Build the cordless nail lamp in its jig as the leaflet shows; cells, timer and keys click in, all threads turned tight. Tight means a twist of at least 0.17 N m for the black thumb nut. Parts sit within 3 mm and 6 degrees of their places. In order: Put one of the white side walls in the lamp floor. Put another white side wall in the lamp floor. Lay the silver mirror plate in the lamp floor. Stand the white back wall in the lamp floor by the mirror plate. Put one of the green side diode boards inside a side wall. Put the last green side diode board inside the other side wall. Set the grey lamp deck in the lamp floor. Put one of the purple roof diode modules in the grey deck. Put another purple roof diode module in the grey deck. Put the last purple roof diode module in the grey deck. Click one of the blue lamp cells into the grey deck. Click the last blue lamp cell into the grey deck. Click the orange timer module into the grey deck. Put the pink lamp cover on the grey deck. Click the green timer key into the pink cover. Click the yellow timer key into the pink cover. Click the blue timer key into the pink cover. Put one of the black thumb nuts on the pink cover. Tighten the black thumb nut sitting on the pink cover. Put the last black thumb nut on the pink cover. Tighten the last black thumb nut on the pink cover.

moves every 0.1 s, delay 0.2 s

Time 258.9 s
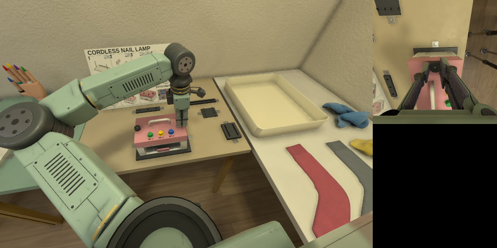C548 R496604350500600501507501400023e422558300

R501500499500521500500e501489497
R501500499500521500500
R500500500500493500500e500505502
R500500500500484500500
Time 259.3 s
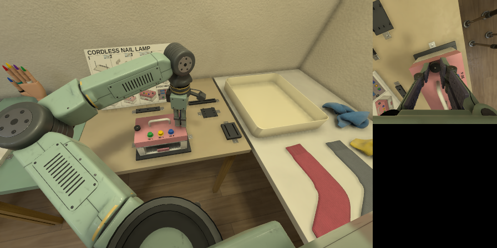C548 R496604350500600501477501403023e422556299

hold
hold
hold
R500500500500500500490
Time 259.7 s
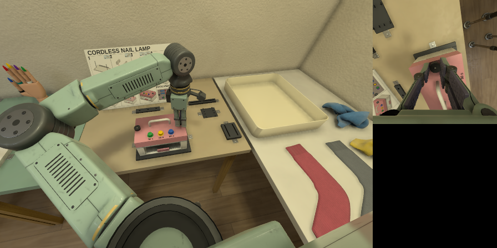C548 R496604350500600501487501401023e422558299

R500500500500500500490
R500500500500500500490
hold
hold
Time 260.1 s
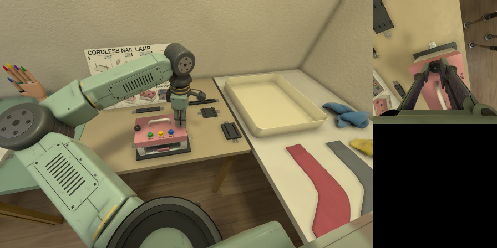C548 R496604350500600501487501401022e422558299

hold
R500499500500508500500
R500499500500522500500
R500499500500534500500e500495498
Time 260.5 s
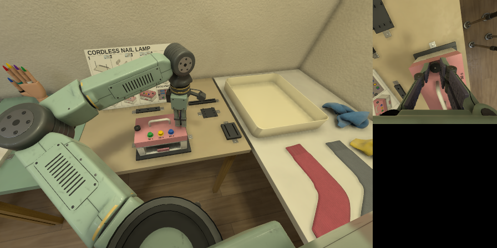C548 R496604350500600501483501401022e422558299

R500499500500538500500
R500499500500538501500e500499500
R500499500500538501500
R500499500500530501500
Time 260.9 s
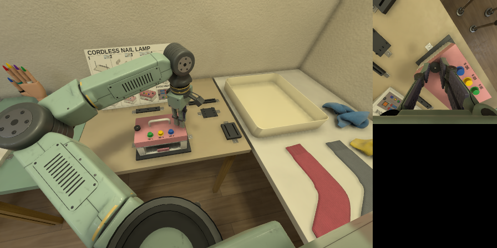C548 R496604350500600501438501421022e422558299

R500499500500517500500
hold
hold
R499499500500501500512
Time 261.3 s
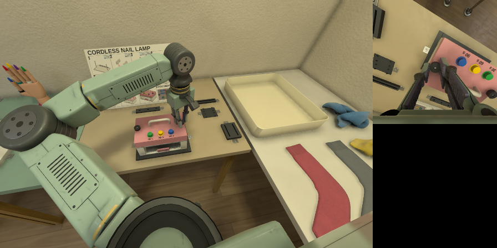C548 R496604350500600501420501440022e422559300

hold
hold
hold
hold
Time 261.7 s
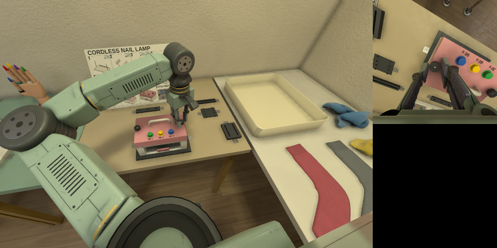C548 R496603350500600501419501441034e422559300

hold
R501492500e501486497
R501482500500500500526e503473494
R500469499e504470493
R500460497
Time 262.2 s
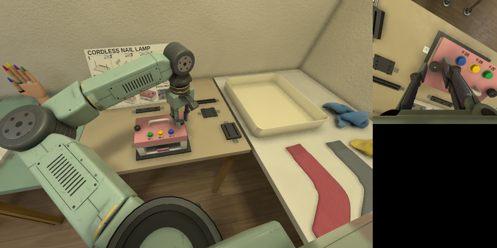C548 R496602350500600501419501441034e423554299

R501458491
R503464485
R504477478
R504491475
